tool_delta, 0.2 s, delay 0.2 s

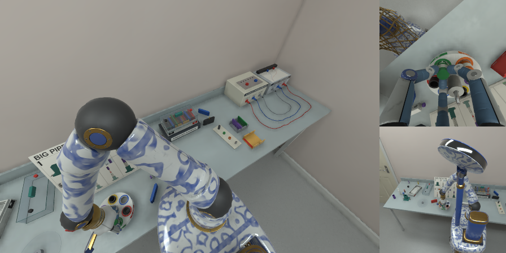R -312 716 62, -1 100 1, -82 -1 57, 20, tips 0 -17 146, 16 9 146, -16 10 146. Base. Camera 1597, 0 78 62, 100 0 0

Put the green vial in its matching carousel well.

R500500499500500500504t500498500i502501500m499501500 B500500500
